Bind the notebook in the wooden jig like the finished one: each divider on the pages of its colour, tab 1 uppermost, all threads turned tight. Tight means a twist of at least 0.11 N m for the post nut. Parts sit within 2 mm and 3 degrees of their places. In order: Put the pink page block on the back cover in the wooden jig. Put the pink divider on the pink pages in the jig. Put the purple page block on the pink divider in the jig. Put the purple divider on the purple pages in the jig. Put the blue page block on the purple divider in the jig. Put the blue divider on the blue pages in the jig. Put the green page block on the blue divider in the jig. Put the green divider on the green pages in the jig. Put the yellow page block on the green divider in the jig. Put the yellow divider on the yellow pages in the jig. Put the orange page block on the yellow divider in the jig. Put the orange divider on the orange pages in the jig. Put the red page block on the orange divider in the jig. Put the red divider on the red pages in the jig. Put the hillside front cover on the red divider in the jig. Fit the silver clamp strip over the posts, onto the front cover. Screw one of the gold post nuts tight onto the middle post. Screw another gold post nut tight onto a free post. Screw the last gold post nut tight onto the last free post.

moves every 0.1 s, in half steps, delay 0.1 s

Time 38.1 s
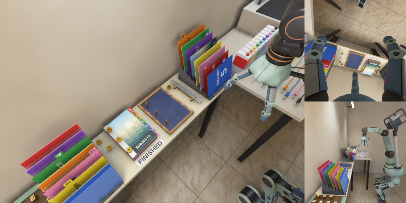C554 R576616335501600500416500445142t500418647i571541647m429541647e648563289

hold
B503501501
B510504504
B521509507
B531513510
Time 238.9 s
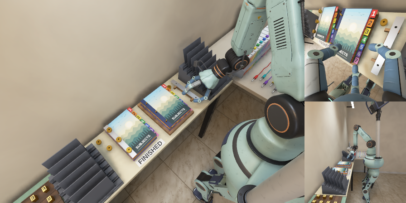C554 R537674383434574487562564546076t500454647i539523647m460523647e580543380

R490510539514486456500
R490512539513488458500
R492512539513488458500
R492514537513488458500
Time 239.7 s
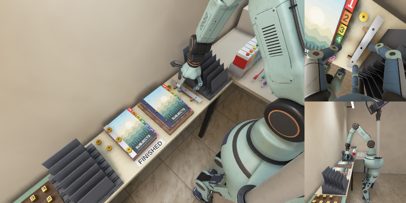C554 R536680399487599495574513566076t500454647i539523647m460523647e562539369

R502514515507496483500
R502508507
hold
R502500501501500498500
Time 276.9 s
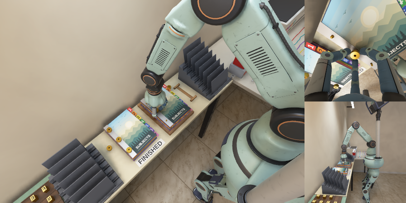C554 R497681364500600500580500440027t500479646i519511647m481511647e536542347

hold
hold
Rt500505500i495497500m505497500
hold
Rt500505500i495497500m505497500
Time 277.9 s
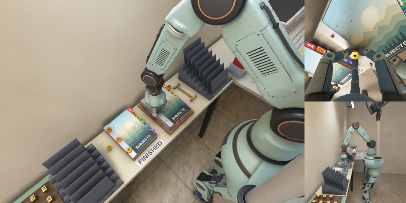C554 R497681364500600500581500441019t500482647i514508647m485508647e536542347

R500500500500588500500
R500498500500608500500
R500498500500610500500t500508497i490495495m510493495
R500500500499610502500t500509496i489494494m511493494
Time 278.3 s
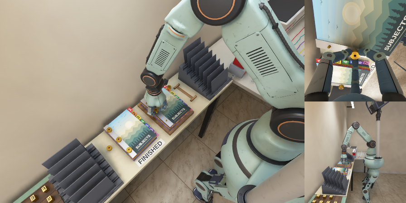C554 R497681364500600501547501412019t500482646i515508646m485509647e536542346

R502500501498610501500t500510495i487494493m512492493
R502498501498610499500t500510496
R502498501500610500500i488493494
R500498500500612500500m513491493
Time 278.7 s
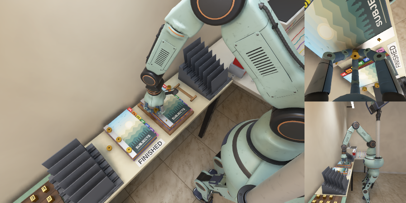C554 R497681364500600500457500410018t500483646i514509646m485509647e536542347

R500498500498612499500
R502498501498612501500
R502498501499610502500
R500498500500610500500
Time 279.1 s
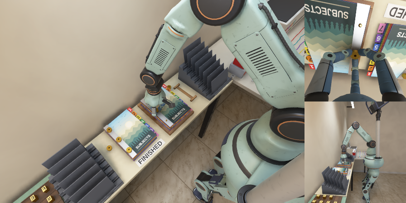C554 R497681365500600500404500472018t500483646i514509647m485509647e536542347

R501498498500612500500
R500498500500612500500
R500498500498612501500
R500498500499610502500
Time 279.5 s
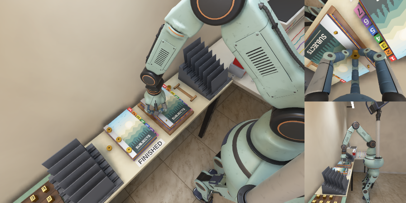C554 R497681365501600500415500553018t500483646i515508647m485509647e536542347

R501498498500612500500
R501498498500610500500
R500498500499610502500
R500498500499610502500
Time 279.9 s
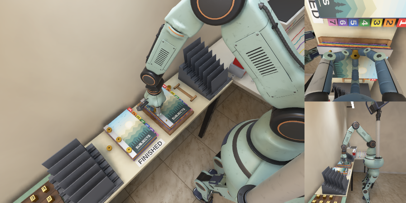C554 R497681364500600500472500596018t500483646i515508647m485509647e536542347

R500498500498610499500
R500498500498612499500
R500498500500612500500
R500498500500610500500
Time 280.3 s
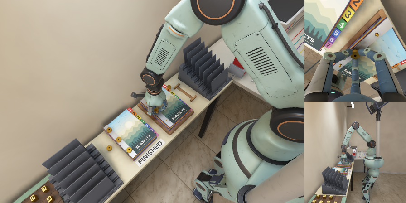C554 R497681364500600499561501579018t500483646i515508647m485508647e536542347

R500498500499612502500
R500498500500612500500
R500498500500602500500
R500498500500566500500
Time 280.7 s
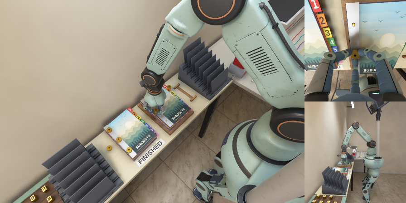C554 R497681364500600500600500509018t500483647i515508647m485508647e536542347

R500498500500524500500
Rt500508496i489494494m510492495
Rt500507497i491495495m508493496
hold
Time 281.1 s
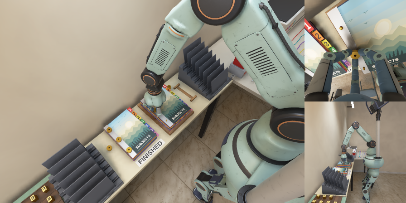C554 R497681364500600500598500479018t500483647i515508647m485508647e536542347

hold
hold
R502496501
hold
R500498500
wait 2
R500498500500454500500t500504498i495498498m504497498
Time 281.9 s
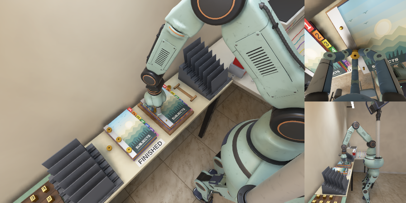C554 R497681364500600500598500479019t500482647i514508647m485508647e536542347

R500498500502408501500t500501500i499500500m501500500
R500498500502392501500t500498500i502500500m498501500
R501498498500390500500t500496500i504501500m497502500
R500500500501388498500t500496500
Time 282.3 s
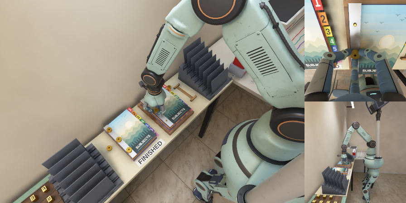C554 R497681364499600500597501523020t500482647i514510647m483508648e536542347

R500500500501390498500m498502500
R500500500500390500500t500499500i502500500
R500500500500390500500
R502500501500390500500
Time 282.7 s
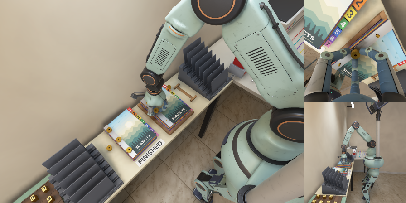C554 R497681364500600500538500592028t500478647i518511647m481510647e536542347

R500500500500388500500
R500500500502390501500
R500500500502390501500
R500500500501388498500
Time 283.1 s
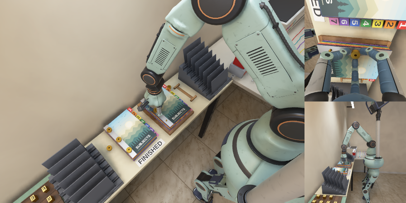C554 R497681364500600499468501595028t500478647i519511647m481510647e536542347

R500500500501388498500
R500500500500388500500
R500500500500390500500
R500500500502388501500
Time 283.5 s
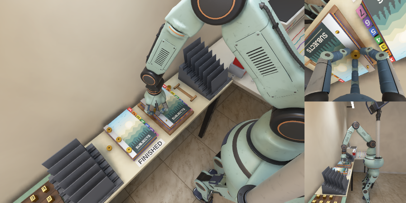C554 R497681364500600500404500529028t500478647i519511647m481510647e536542347

R500500500502388501500
R500500500501390498500
R500502500501390498500
R500502500500390500500
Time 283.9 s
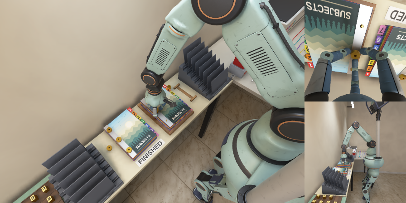C554 R497681364500600500414500449028t500478647i519511647m481510647e536542347

R500500500500388500500
R500500500502388501500
R500500500502388501500
R500500500500388500500
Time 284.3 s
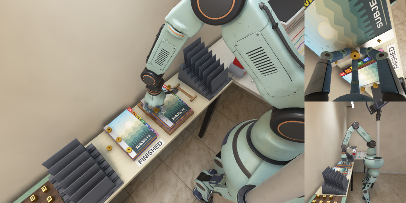C554 R497681364500600500480500402028t500478647i519511647m481510647e536542347

R500500500500390500500
R500500500502390501500
R500500500502396501500
R500500500501434498500
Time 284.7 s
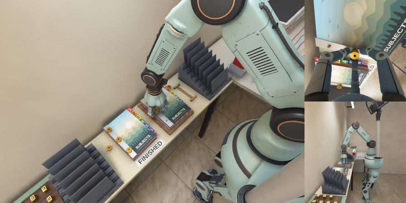C554 R497681364500600500560500420028t500478647i519511647m481510647e536542347

hold
hold
hold
hold
hold
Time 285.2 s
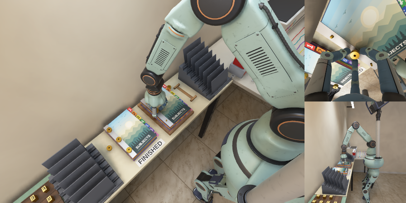C554 R497681364500600500580500440028t500478647i519511647m481510647e536542347

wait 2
Rt500506500i495497500m506497500
R500502500
Rt500506499i494497499m506497499
R500500500t500500499i494497500m502499499
Rt500504498i496498498m506497497
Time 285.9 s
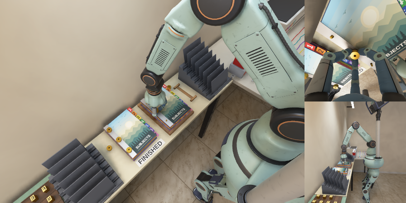C554 R497681364500600500580500440020t500481647i515508648m484509648e536542347

Rt500508497i492495495m511494495
Rt500510496i491495494m512493494
Ri491495495
R500500500499524502500t500508497m510493495
R500500500499568502500
R500500500500600500500
R500500500500608500500
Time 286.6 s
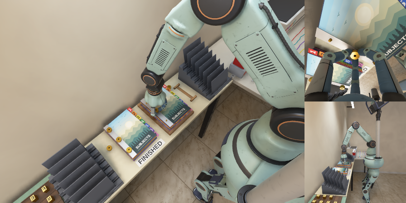C554 R497681364500600500563500423018t500482647i514508647m485509647e536542347

R500500500500612500500t500510496i489494495m512492494
R502500501498612499500i488493494m513491493
R502500501498610499500t500511495i487493493m514490492
R502500501500610500500
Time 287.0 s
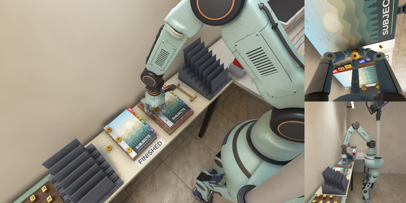C554 R497681364500600500486500401018t500483647i514508647m485509647e536542347

R502500501500610500500
R502500501500610500500i488492493
R502500501498612499500
R502498501498610501500
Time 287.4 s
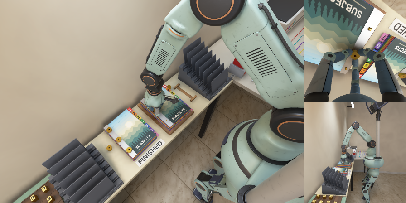C554 R497681364500600500417500444018t500483647i514508647m485509647e536542347

R502498501499610502500
R502500501500612500500
R502500501498612499500
R502498501498612499500
